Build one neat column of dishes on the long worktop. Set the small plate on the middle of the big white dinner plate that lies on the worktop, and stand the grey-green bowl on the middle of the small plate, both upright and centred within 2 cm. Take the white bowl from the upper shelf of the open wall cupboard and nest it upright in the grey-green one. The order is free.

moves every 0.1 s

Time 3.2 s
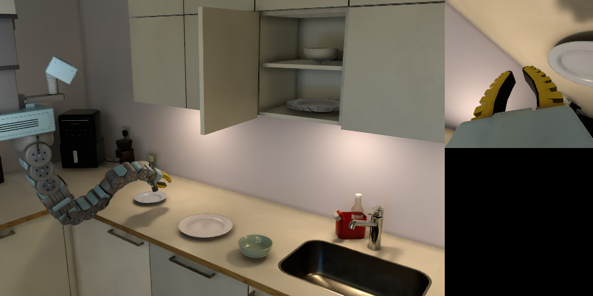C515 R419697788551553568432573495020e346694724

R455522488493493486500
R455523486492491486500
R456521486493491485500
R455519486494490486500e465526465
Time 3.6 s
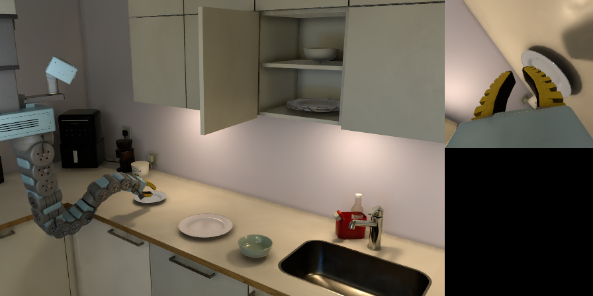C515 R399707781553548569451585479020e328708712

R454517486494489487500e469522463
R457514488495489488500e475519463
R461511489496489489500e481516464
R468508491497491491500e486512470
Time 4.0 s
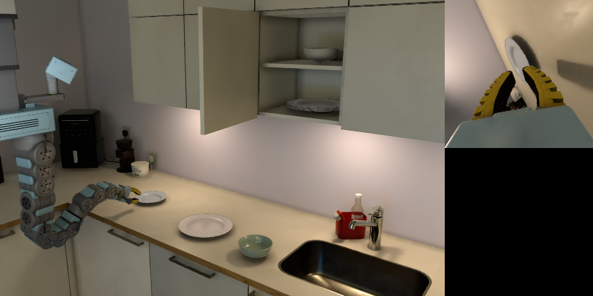C515 R383712776550545574469589467020e317716696

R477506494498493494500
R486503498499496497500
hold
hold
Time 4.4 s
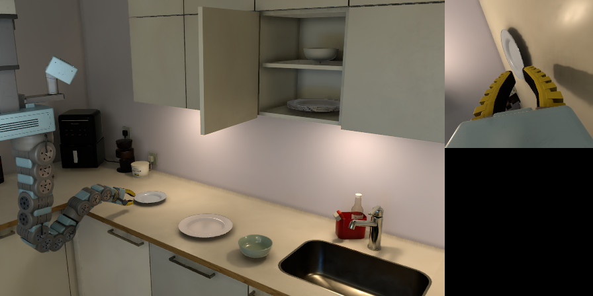C515 R376713774548544576477590463020e314719690

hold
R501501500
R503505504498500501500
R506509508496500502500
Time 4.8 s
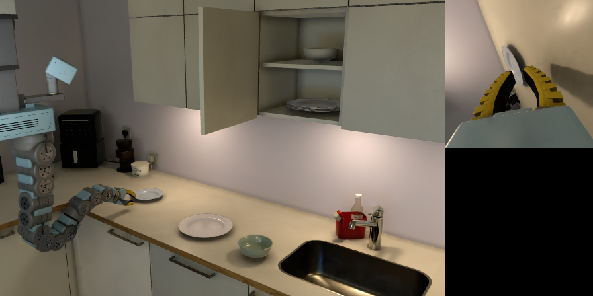C515 R377715776548545575476589462020e315718691

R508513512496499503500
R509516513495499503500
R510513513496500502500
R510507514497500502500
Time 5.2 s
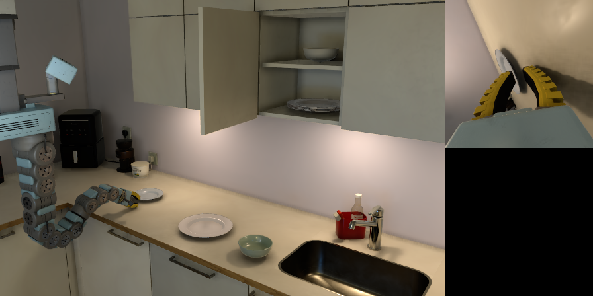C515 R381720782546552572473586456020e320718697

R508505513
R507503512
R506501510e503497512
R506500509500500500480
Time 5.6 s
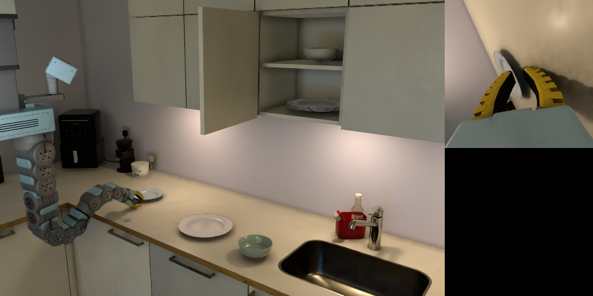C515 R384722787545553572472585455019e323717702

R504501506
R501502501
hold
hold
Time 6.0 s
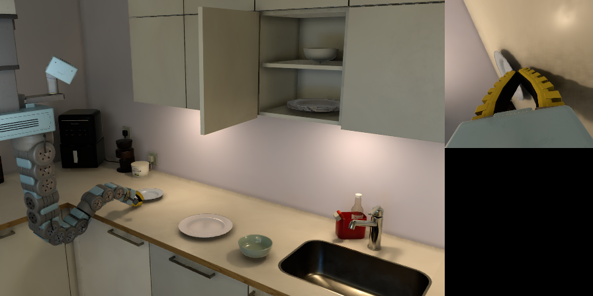C515 R385722788545553572472585455000e324717703

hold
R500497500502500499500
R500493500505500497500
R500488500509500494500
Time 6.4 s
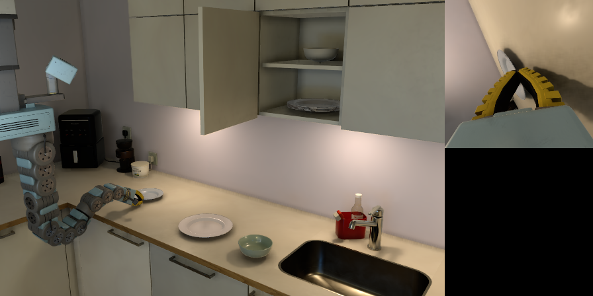C515 R385720788547548574475588459000e323718702

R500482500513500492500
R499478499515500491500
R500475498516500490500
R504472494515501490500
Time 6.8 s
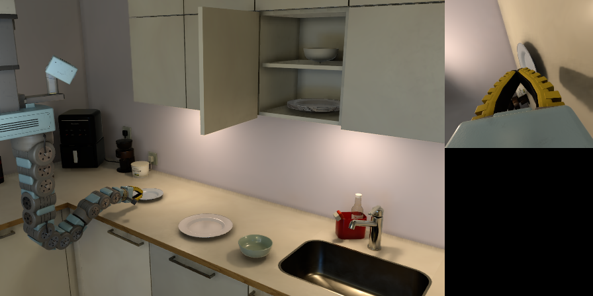C515 R385711787551527581486596477000e320721695

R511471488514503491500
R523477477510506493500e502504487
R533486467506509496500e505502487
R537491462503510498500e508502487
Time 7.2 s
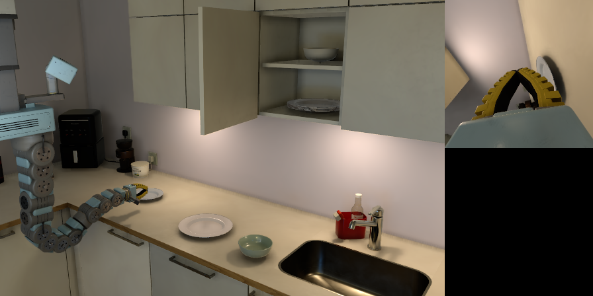C515 R396701775561510578494600492000e321723689

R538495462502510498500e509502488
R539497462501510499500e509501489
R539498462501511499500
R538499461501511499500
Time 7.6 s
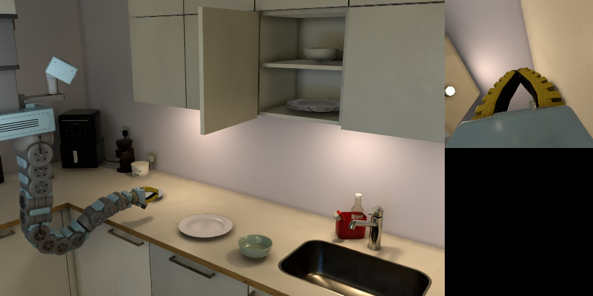C515 R411700761571507570495600494000e326724684

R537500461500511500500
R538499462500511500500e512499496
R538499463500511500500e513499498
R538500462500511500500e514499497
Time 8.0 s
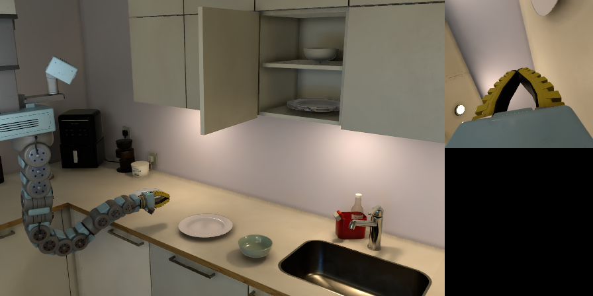C515 R430700741582507556494600495000e333724680

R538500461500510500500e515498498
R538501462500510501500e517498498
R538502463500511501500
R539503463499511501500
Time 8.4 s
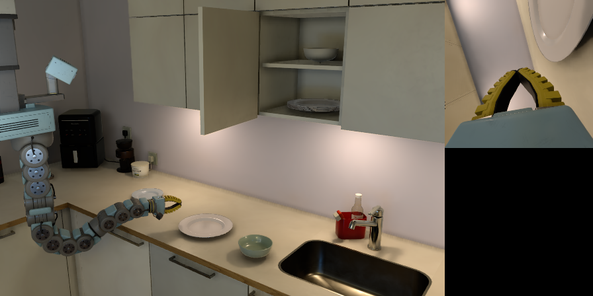C515 R444701727589508545493600496000e341723677

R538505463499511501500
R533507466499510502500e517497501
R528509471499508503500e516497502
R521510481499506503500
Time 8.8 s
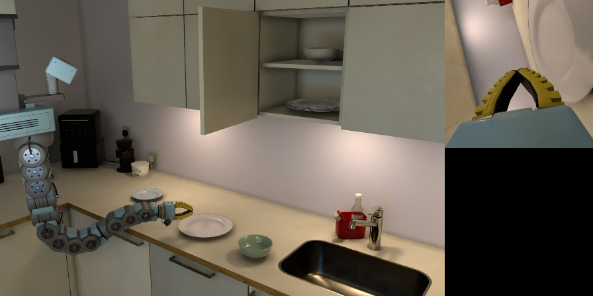C515 R461704710594512532489599496000e349722676

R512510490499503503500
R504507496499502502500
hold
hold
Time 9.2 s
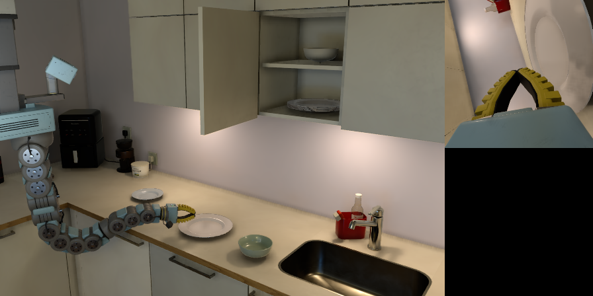C515 R462707709595514529487599495000e351722676

hold
R494499506500498501500
R487498514499496502510
R479497522498494502506
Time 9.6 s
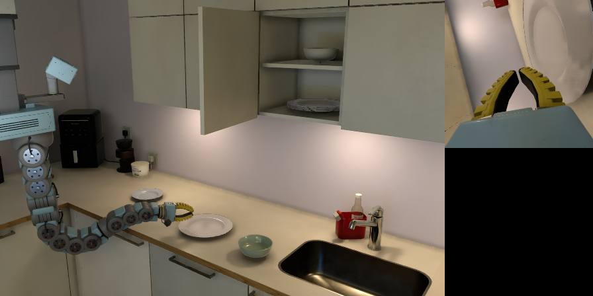C515 R458706713593516533486599494011e350722676

R474497528498493502500e487498506
R469498533498491503496e485498508
R465496536497490504505
R463497536497490504500
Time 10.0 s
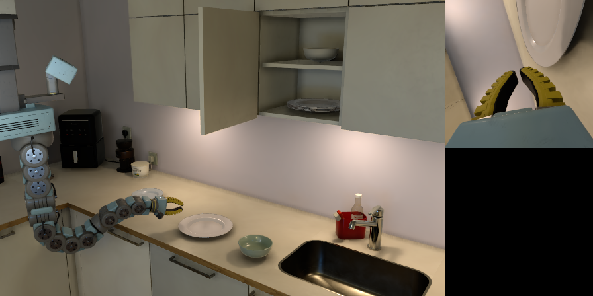C515 R444704727587522544482598488009e343721679

R463499536497489503500
R463501536497489504500e487497507
R463501536497489504503e486497510
R461503537497489504500
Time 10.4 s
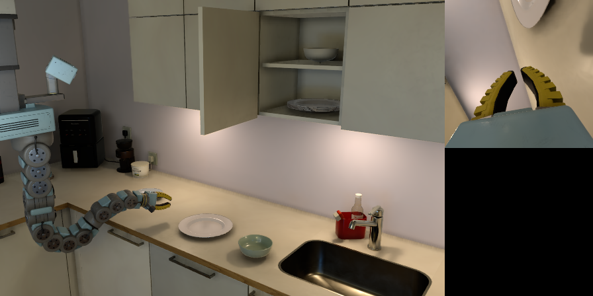C515 R427705743578529556479596480013e337720683

R461503535497489503500
R462503534497489503500
R462504534497489504503e489497510
R461505534498489504500
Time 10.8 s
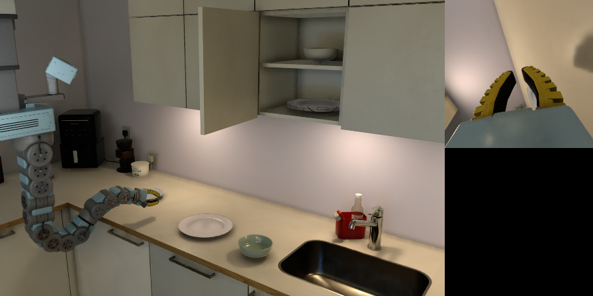C515 R410707758567535566478594473017e332719686

R460506534497490504500
R460508532497490504500
R460508533497489504500e490499511
R460510532497489504500e490499512
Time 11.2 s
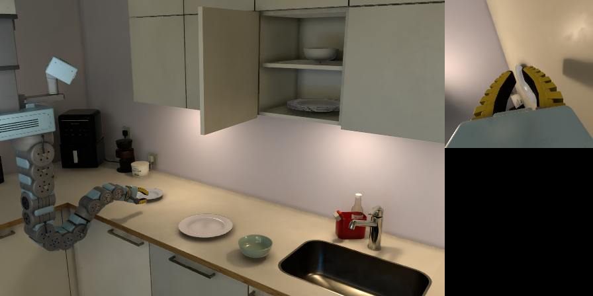C515 R392710773554541573477591465017e327718691

R460510531497490503500e490499510
R463510527497491503500e491499509
R469509522498492503500e493500509
R478507516499494503500
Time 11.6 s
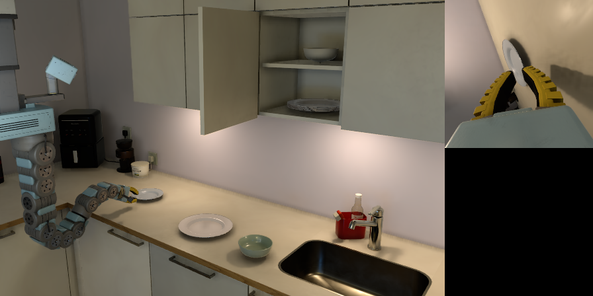C515 R377714784543546578478589459017e323718695

R485505510499495502500
R492502505
hold
hold
hold
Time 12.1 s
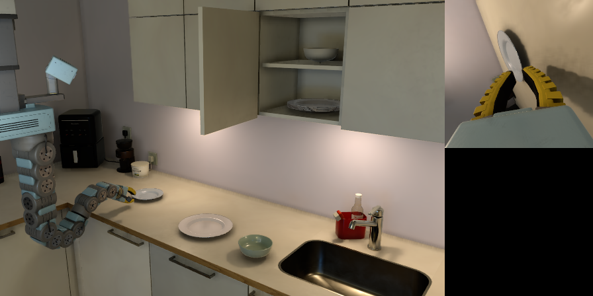C515 R374715786540547579479588458017e322718696

R503505506498500501500
R505511511497500501500
R508512515497500501500
R508512516496500502500
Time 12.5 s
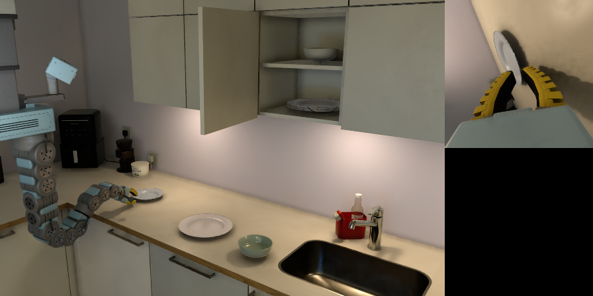C515 R376719790539550577477586455017e325718700

R508507517
R508503515
R506504512499500501500
R506502511499500500483
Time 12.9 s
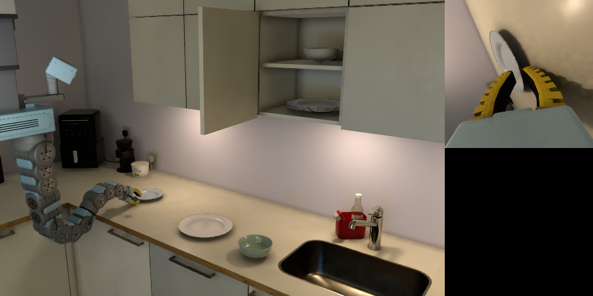C515 R380722797538553576476585453017e328717706

R504500507
R501501501
hold
R500501500
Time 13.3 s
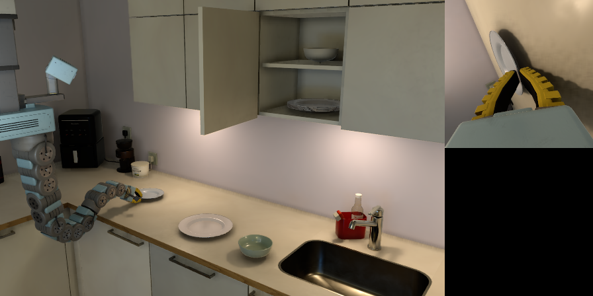C515 R381722799539553576477585452002e329716708

hold
hold
hold
R500498500503500499500e494501499
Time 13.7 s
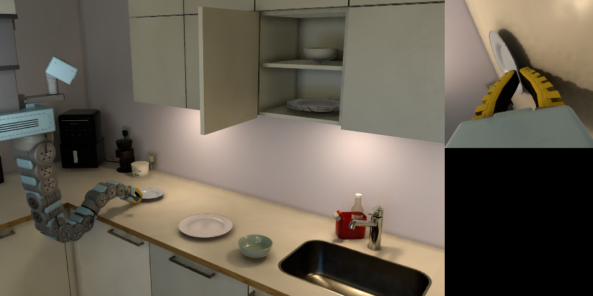C515 R381722799539552576477585453002e329716708

R499495500506500498500e492504495
R499493500509500496500
R500490500512500494500
R500488500514500493500
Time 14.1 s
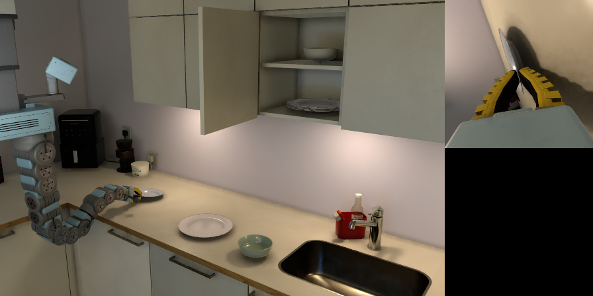C515 R381718799542538583483593466001e326719704

R499488499515500492500
R499487499515500492500
R500486499514500493500
R501487500512500494500
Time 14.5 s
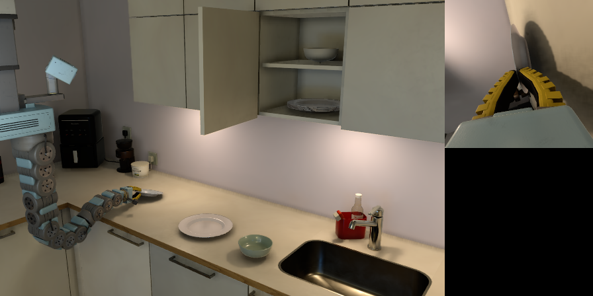C515 R380713799545516588493599486003e324724697

R500491500509500496500
R499495500505500498500
hold
hold
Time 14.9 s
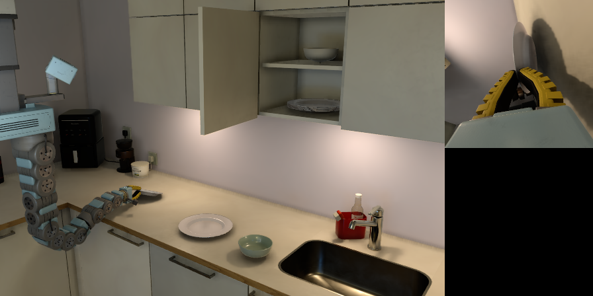C515 R380711799545510589496600491003e324726695

R500500500501500499500
hold
hold
R501499500502500499500
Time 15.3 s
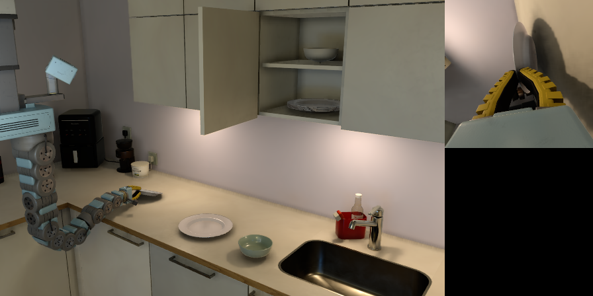C515 R380711799545508589497600492003e324726695

R501498500505500498500
R500497500507500497500
R499496500507500496500
R500497500507500496500
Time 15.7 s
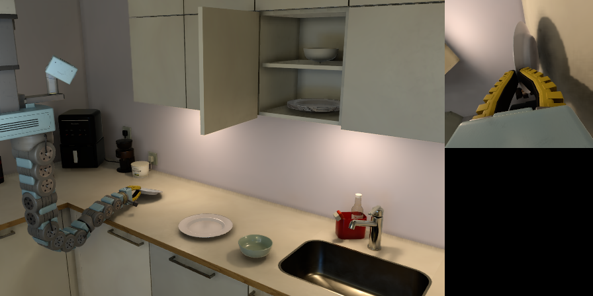C515 R380710798545499589501600501004e325728693

R500497500506500497500
R500498500
R500498500502500499500
hold
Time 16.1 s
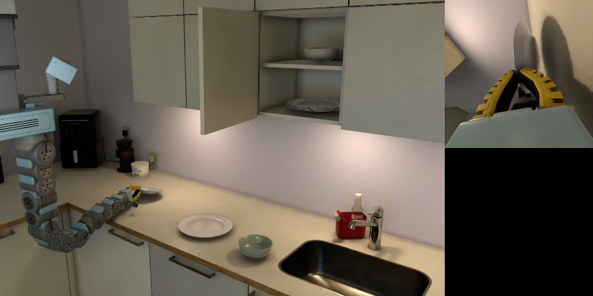C515 R380709798545494589503600505004e325729692

hold
R503497497
R506493493500501500500
R512490487500503500500
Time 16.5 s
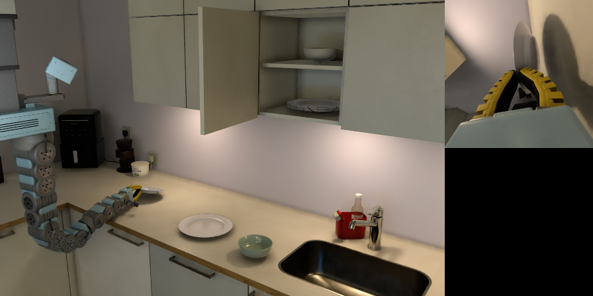C515 R382708797546495589503600504004e326728691

R516489482501504500500
R522490476501505500500
R526491471501506500500
R530491468501508500500e502499489
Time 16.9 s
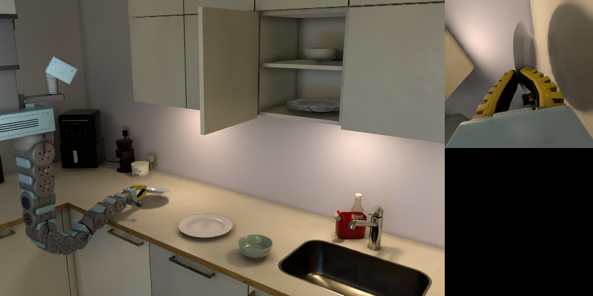C515 R392703784553495584502600504004e328728686

R532491466501509499500e501499490
R533493465501509499500e503500488
R534495463501509499500e505500488
R534496463501509500500
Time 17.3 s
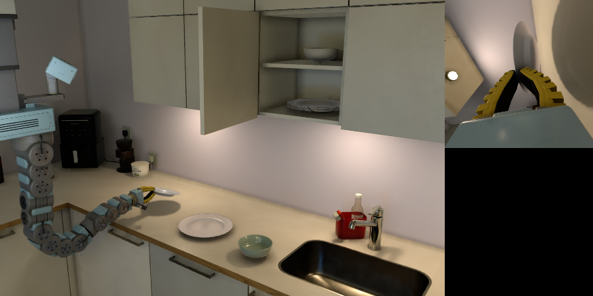C515 R405701770563495578503600504004e330727680

R533497463500510500500
R533498464500510499500
R533499463501510499500
R534499463501509500500
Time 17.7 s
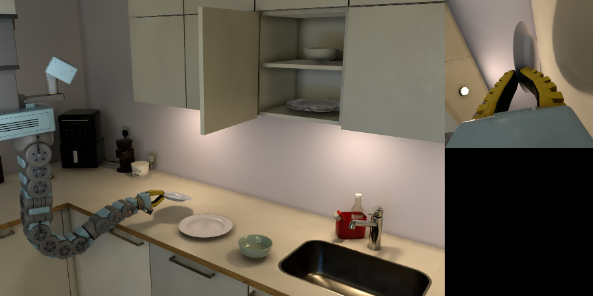C515 R421700751574495567504600503004e333727675

R534499463501509500500
R534499463500510499500
R533500463500510499500e506501498
R533500464501510500500e508500498
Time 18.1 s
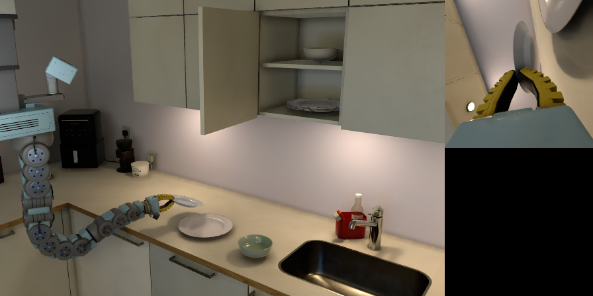C515 R436700735583495556504600502004e338727670

R533500464501510500500e511499496
R533501463500509500500e513499496
R533503463500509500500
R532503466500509500500
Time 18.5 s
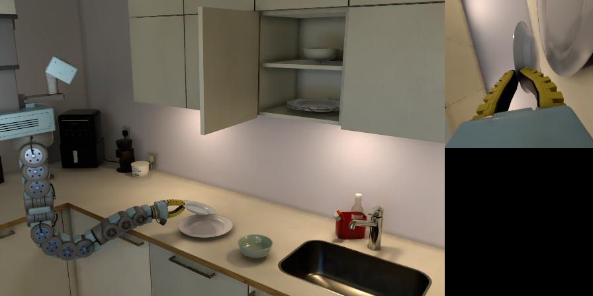C515 R450701718590496544504600502004e344726667

R528504470501507500500
R522505475501506500500
R518506479500505500500
R513506486
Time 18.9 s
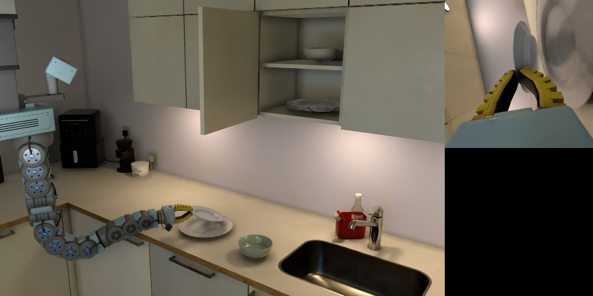C515 R460704708593497537503600502004e349726665

R509505491500502500500
R504502496
hold
R501499500500500499500
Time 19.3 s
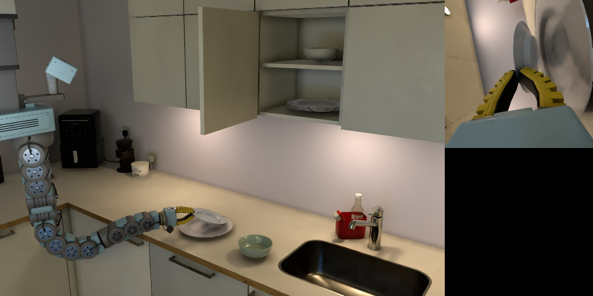C515 R461705706593497536502600501004e350726664

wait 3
R500499501500500499500
hold
R500499501
hold
hold
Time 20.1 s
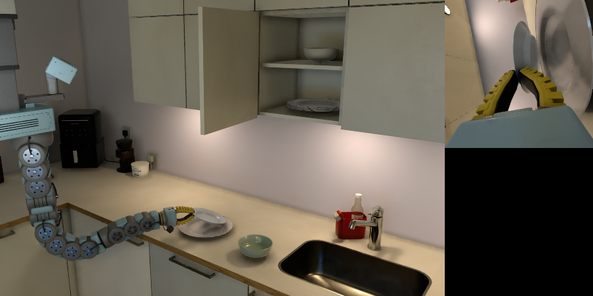C515 R461705706593497536503600501004e351726664

R500504499499500502500
R500509498498500505500
R500511498497500507500
R499512498496499510500
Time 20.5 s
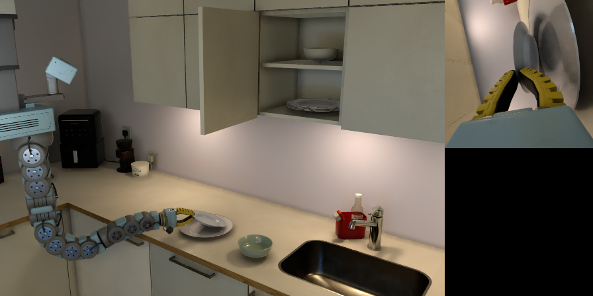C515 R461708706593505536496600498003e351725663

R499511498496500512500e505493500
R498509498495500512500e506492505
R498506500495500512500
R498505499495500512500
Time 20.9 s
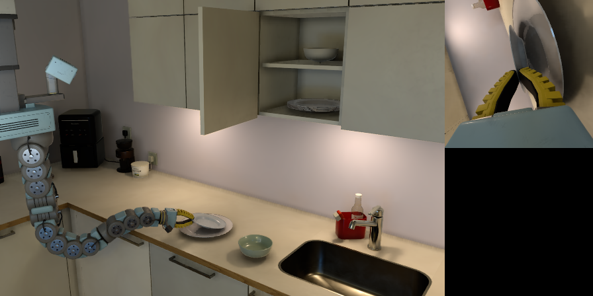C515 R460712705591522535480598492002e353722664

R498507499495500513500
R497509499495500513500
R497508499495500513500
R497507499495500513500
